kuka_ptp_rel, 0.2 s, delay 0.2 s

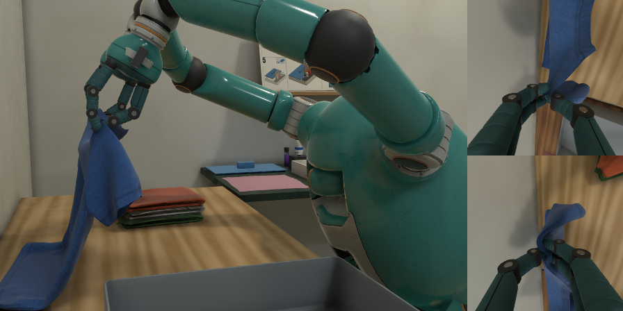R joints 134 50 -64 82 80 -98 -120, 631 -76 291, 50 0 -87, -87 0 -50, 0, tips 0 -4 146, 12 2 146, -12 5 147. L joints 141 65 -79 87 -90 88 -126, 637 162 292, 50 0 -86, -86 0 -50, 0, tips 0 6 146, 12 -1 147, -12 -4 148. Torso joints 351. Base. Camera 686 1007 357, -30 -94 -14, -95 30 0

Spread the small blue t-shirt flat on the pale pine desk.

R: PTP_REL {A1 -0.54, A2 0.03, A3 -0.24, A4 0.35, A5 4.27, A6 -1.86, A7 1.18}
L: PTP_REL {A1 -0.70, A2 -0.13, A3 0.20, A4 -0.01, A5 3.91, A6 2.84, A7 0.25}
